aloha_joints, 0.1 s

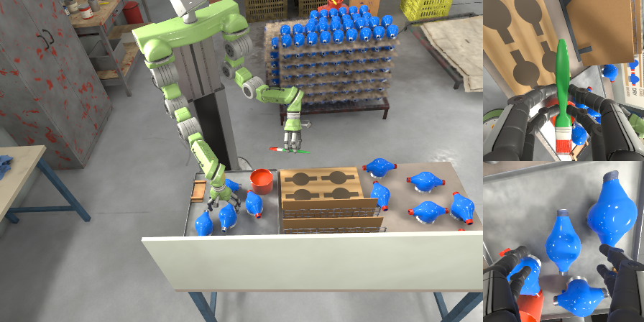R joints 1 24 44 29 140 119 -94, 629 -208 129, 0 0 -100, -61 -79 0, 112, tips 19 -64 147, 18 64 147, -18 64 147, -18 -64 147. L joints 13 -25 83 55 60 -106 151, 577 200 232, 48 -35 -81, 44 -70 56, 12, tips 18 12 146, 18 -16 146, -18 -11 145, -18 11 145. Torso joints 719. Base. Camera 1538 -410 1396, -65 23 -73, 45 88 -12
[0.236, -0.441, 1.444, 0.962, 1.053, -1.848, 2.638, 0.10, 0.018, 0.012, 0.146, 0.018, -0.016, 0.146, -0.018, -0.011, 0.145, -0.018, 0.011, 0.145, 0.020, 0.422, 0.768, 0.498, 2.443, 2.071, -1.634, 0.89, 0.019, -0.064, 0.147, 0.018, 0.064, 0.147, -0.018, 0.064, 0.147, -0.018, -0.064, 0.147, 0.719, 0.000, 0.000, 0.000]

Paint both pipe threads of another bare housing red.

[0.236, -0.440, 1.444, 0.961, 1.054, -1.849, 2.638, 0.00, 0.018, -0.020, 0.126, 0.018, 0.030, 0.114, -0.018, 0.033, 0.112, -0.018, -0.032, 0.114, 0.016, 0.453, 0.696, 0.491, 2.470, 2.014, -1.590, 0.71, 0.019, -0.051, 0.147, 0.018, 0.052, 0.147, -0.018, 0.052, 0.147, -0.018, -0.053, 0.147, 0.718, 0.000, 0.000, 0.000]
